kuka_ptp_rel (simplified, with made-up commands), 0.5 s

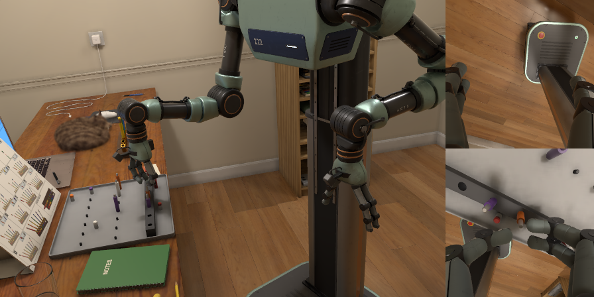R joints 8 2 96 2 -104 83, 457 -246 836, 0 0 -100, 13 -99 0, 16, tips 0 -17 130, 12 16 130, -12 16 131. L joints -57 14 141 8 -83 101, 131 260 840, 0 0 -100, 0 -100 0, 126, tips 0 75 145, 12 -74 147, -12 -74 147. Torso joints 788. Base. Camera 835 867 1429, -47 -79 -40, -83 54 -9

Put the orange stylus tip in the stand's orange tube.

R: PTP_REL {A1 -0.54, A2 -0.25, A3 -6.37, A4 -0.29, A5 6.91, A6 -0.19}
R: GRIP(15.8)
L: PTP_REL {A1 -0.02, A2 0.06, A3 -0.01, A4 0.03, A5 0.04, A6 0.04}
